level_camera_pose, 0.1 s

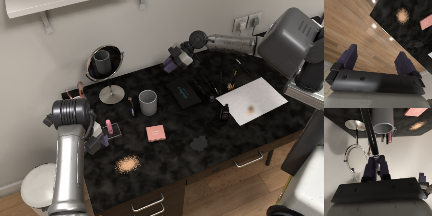R 4 849 906, -75 60 -28, 43 12 -89, 12. L -215 695 405, 0 100 0, 60 0 80, 94. Base. Camera 1809, -2 78 63, 100 2 0
R501712476425560472543512411012 L446674351500600500560500580094 B500500500

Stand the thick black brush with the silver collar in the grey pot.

R494711473416550476533511406000
